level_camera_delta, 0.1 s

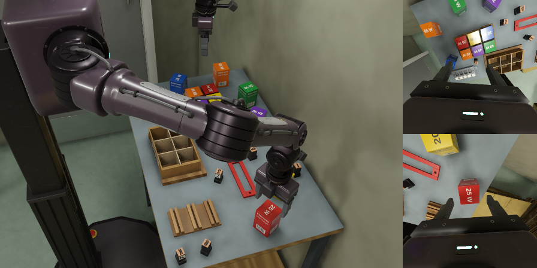R 207 921 647, -1 100 0, 71 0 -70, 80. L 21 735 1172, 0 100 -1, -6 -1 -100, 80. Base. Camera 1867, 1 71 71, 100 -1 0

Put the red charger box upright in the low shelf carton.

R500506500500500500500 L500500500 B500500500
